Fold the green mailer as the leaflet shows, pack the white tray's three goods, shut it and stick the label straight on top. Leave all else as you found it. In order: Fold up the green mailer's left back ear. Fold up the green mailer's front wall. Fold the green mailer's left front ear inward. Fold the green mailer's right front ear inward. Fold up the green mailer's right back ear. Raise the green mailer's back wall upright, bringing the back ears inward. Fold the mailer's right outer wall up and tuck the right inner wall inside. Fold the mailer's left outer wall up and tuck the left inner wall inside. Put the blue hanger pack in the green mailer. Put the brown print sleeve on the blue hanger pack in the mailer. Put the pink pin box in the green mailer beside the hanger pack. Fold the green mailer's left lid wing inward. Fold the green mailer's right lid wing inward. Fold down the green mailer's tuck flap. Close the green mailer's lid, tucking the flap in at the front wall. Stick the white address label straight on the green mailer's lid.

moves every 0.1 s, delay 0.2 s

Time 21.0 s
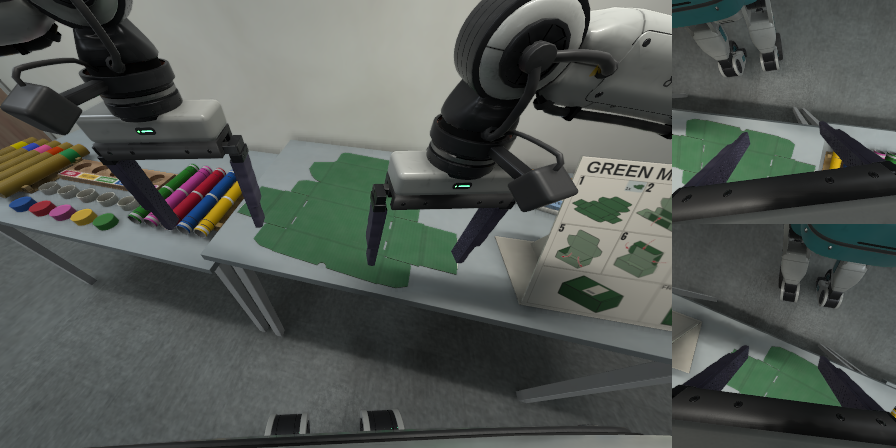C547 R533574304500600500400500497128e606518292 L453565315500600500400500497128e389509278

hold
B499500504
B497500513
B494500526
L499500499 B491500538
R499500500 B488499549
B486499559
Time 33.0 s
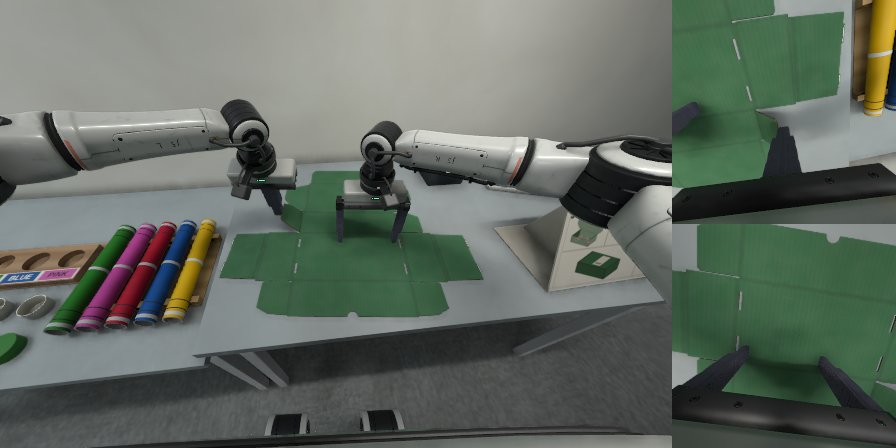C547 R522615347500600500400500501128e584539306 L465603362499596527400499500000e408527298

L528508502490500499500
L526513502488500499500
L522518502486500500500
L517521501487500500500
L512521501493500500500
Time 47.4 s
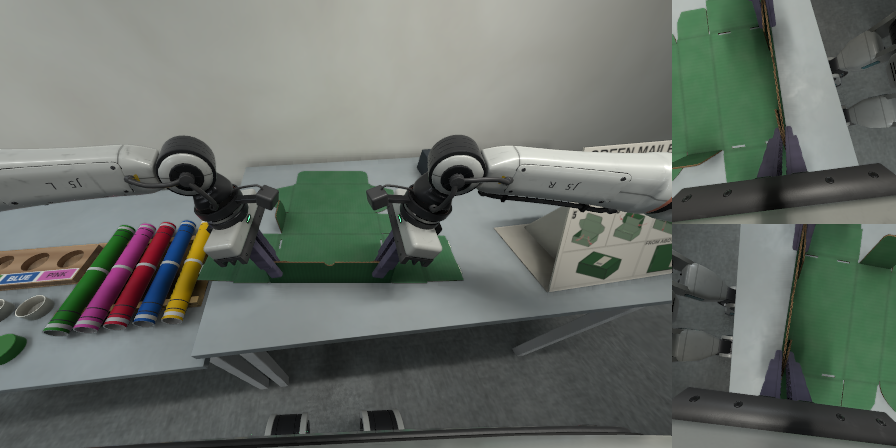C547 R523605317476597500499500600008e610535292 L470605317524597500499500400007e388528283

L500501500500501500540
L500500500500501500540
L500500500500500500540
L500500500500500500538
L500500500
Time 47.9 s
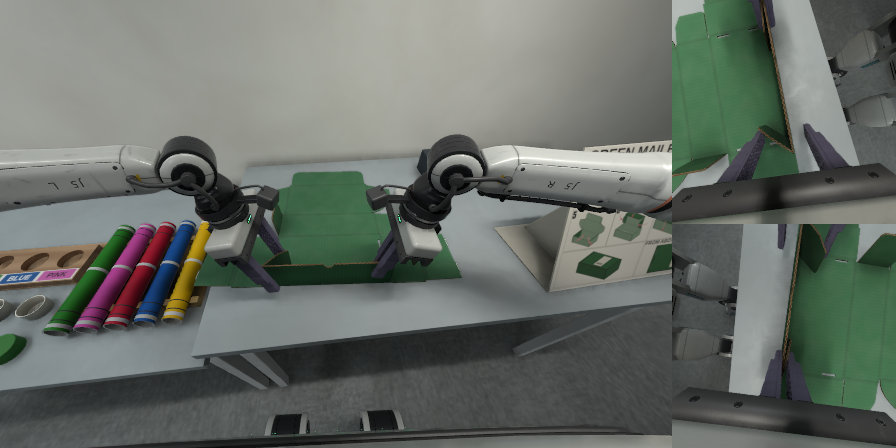C547 R523605316476597499497500600008e610535292 L471605317524597500498500400083e388528283

hold
L500500501
hold
L501499505
L504497511500499500500
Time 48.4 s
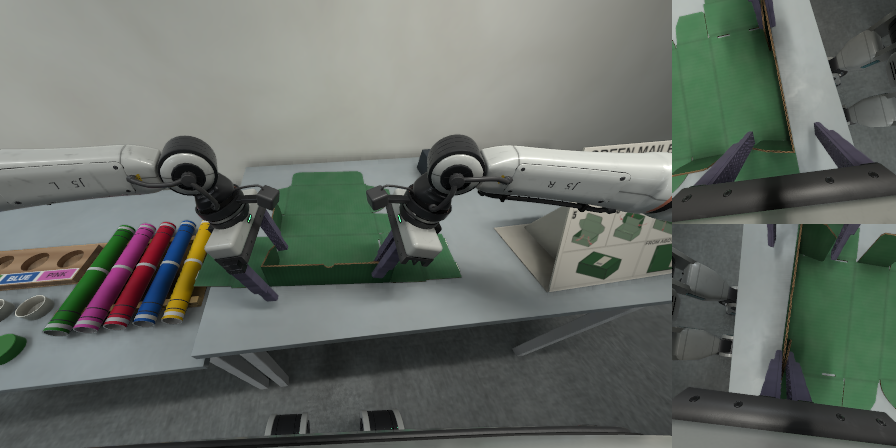C547 R523605316476597499497500600008e610535292 L471605317524597500498500400110e388528283

L506496516
L507496518500499500500
L505488515
L502473511e505485502
L499469510503506502518
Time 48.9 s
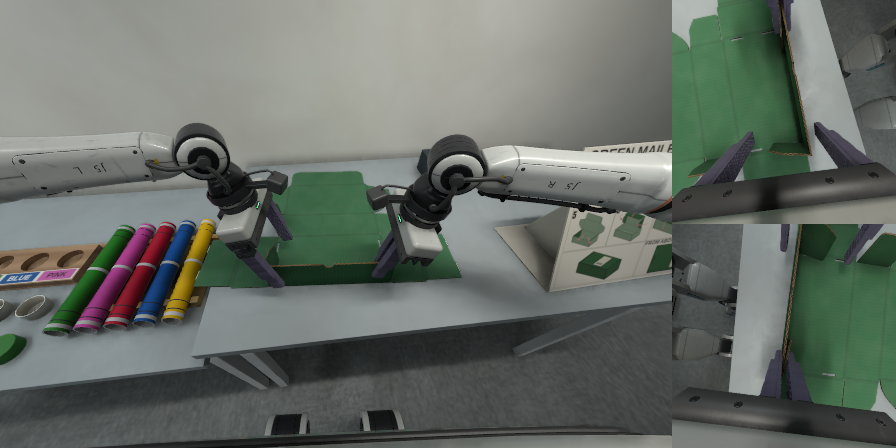C547 R523605316476597499497500600008e610535292 L473604323524597500499500400110e392528286

L496477510507516506500
L494488509510526510500
L493495509513532512500
L493499509514535513500
L492500509514535514500
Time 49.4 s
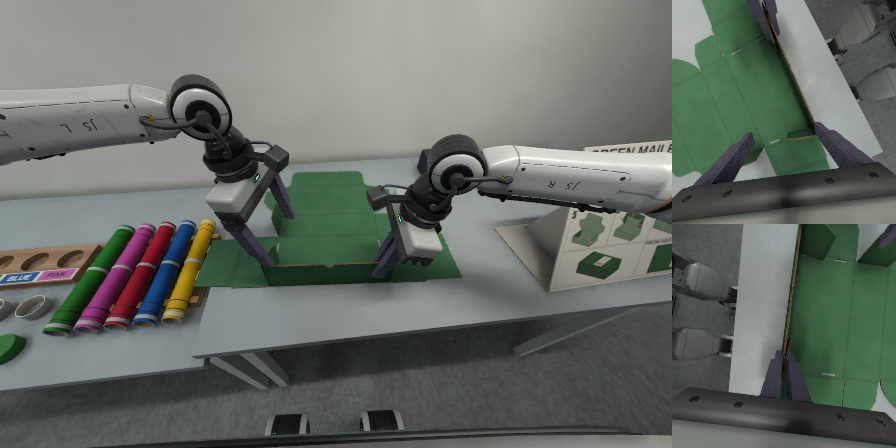C547 R523605316476597499497500600008e610535292 L471591329515599505471510405124e396521288

L493500509514535514500e505491501
L494500510513535514500e503492500
L495500510513534514500e501494499
L496500509513534513500e496496496
L496502509515533513500e492498494
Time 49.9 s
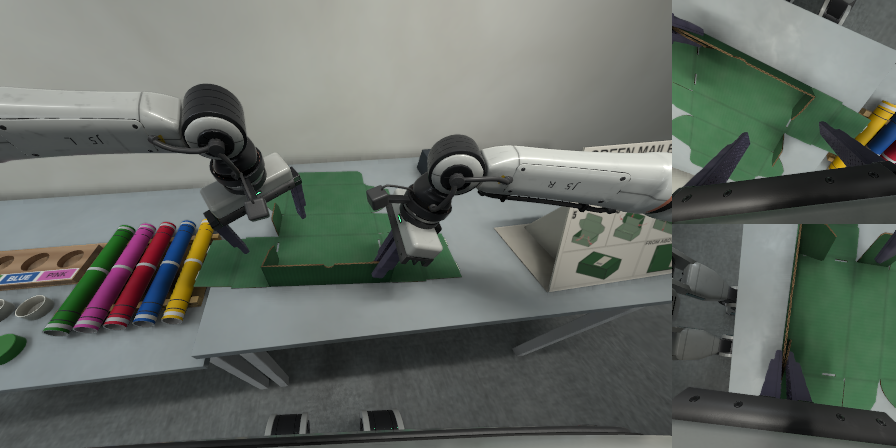C547 R523605316476597500497500600008e610535292 L468591334499596527416514448128e398517289

L496505510517531513500
L497514509520522511500e495505498
L497527508523509507500e501516506
L500534506525502503500e509529514
L502532505523501501500
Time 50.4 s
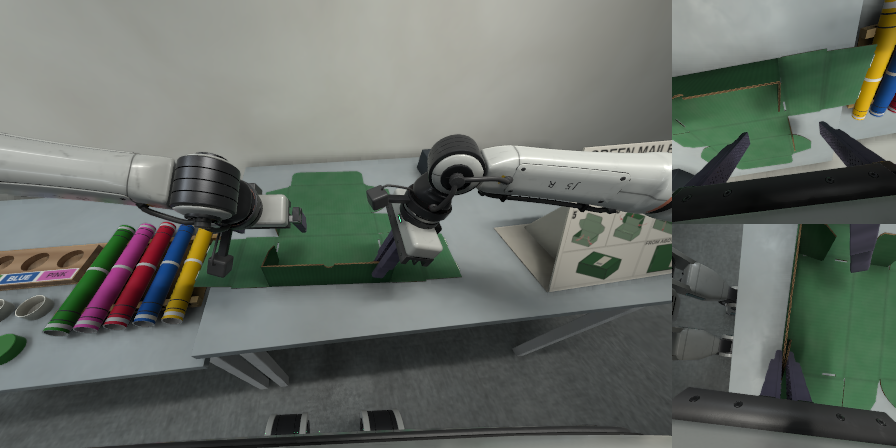C547 R523605316476597500497500600008e610535292 L466596339499582557400499500128e396517287

R500500500500500500540 L502528506518501500500
R500500500500500500540 L501523508510500499500
R500500501500500500540 L501520509e513504508
R500500501500500500540 L501520506501500500500e524486513
R499500503500499500540 L499524505e534481516
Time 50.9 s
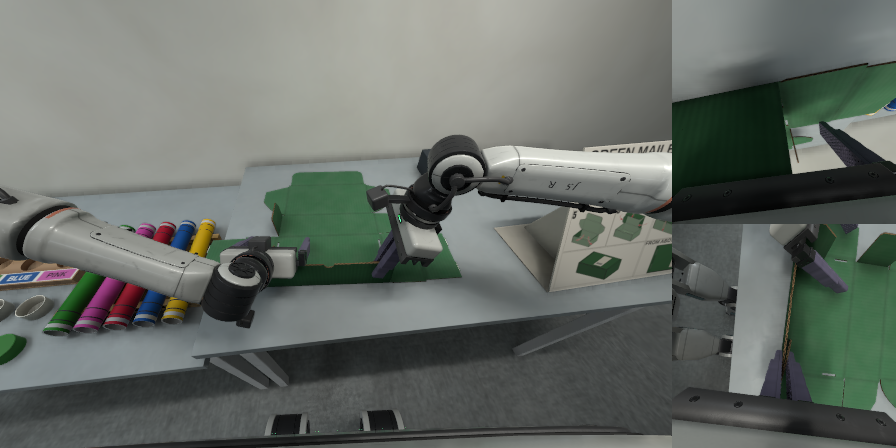C547 R523605316476597499498500600008e610535292 L466611342499561580400498500128e401534294

R500499509500500500540 L497524505e527493513
R500499516500502500540
R499497519500502500540
R500494519499502500528
R502480516
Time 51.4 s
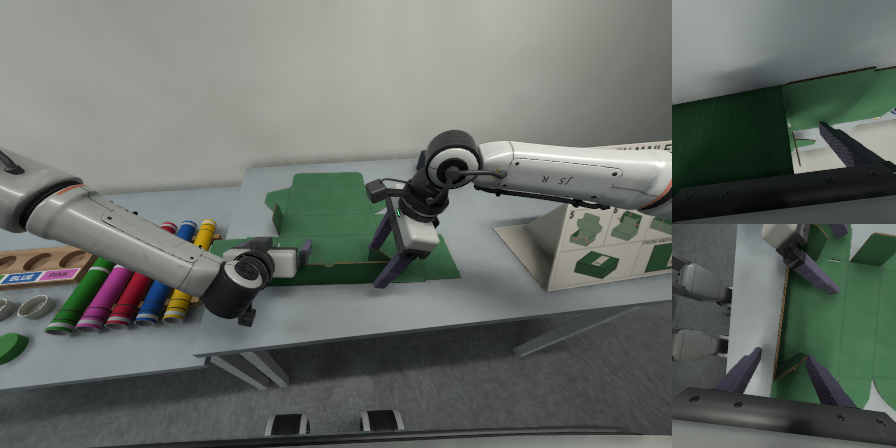C547 R523604321476597500499499600093e609535293 L467613343502562579400500502128e409523298

R505467514500499500460 L496522506
R513471515502488498460
R522483518503478496460
R526494520504471495500
R528500521505468494460
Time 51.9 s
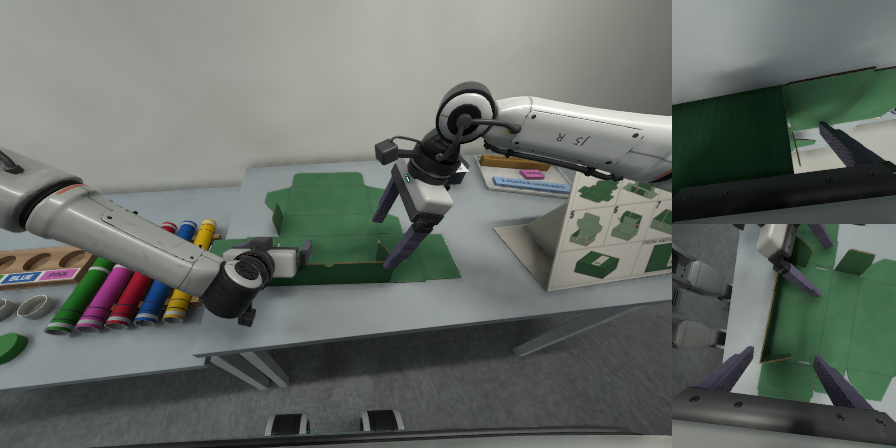C547 R527592329477597500488498599110e608531294 L467613344502562579400500502128e409523298

R529502521506467494460
R529502521505466495460e502496498
R526505523505466495460
R523510525505467495460
R517519528503466495469
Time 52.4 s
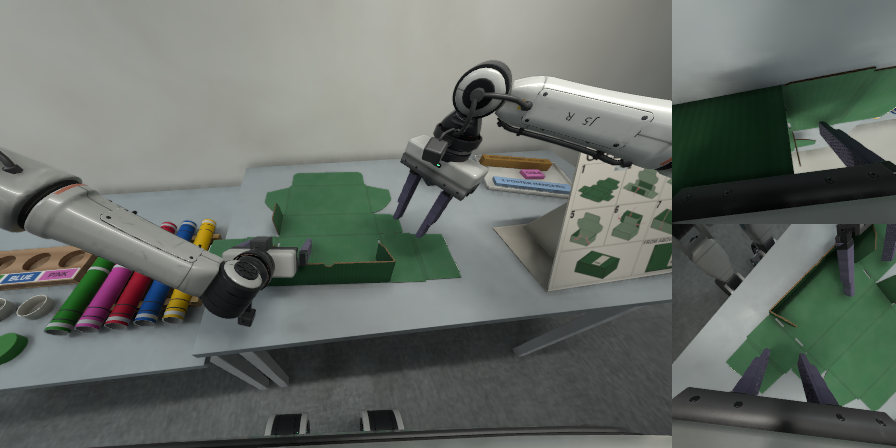C547 R543590338487599499433492574041e610529293 L467612343502562579400500502128e409523298

R512526531501466495500
R508531533500466496500
R507531532500468496500
R504521521500480498500
R500508509500493499500
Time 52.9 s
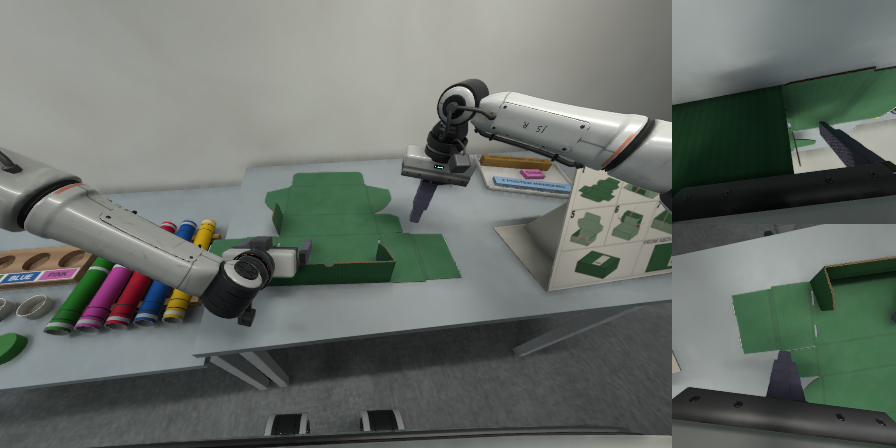C547 R550600352495600497403496525000e603533298 L467612343502562579400500502128e409523298

hold
R499502503
R500504504500499500500
R501510510500492499500
R502515515499486499500
